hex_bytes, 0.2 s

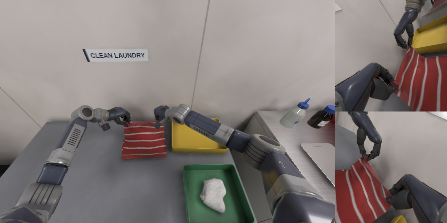R -50 573 515, -15 97 20, -60 -25 76, 0, tips 13 40 125, 21 51 126, 4 51 126, -13 47 122, -27 49 109. L -233 574 500, 16 97 18, -65 24 -72, 0, tips 16 -43 122, 21 -58 125, 4 -57 124, -13 -54 122, -28 -56 110. Base. Head 0 44. Camera 706, 0 70 72, 100 0 0

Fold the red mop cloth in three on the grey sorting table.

87575B81081D812802FFF800800800800800800800800800800800800800800800883898815800800800FFF800800800800800800800800800800800800800800800800800800800800
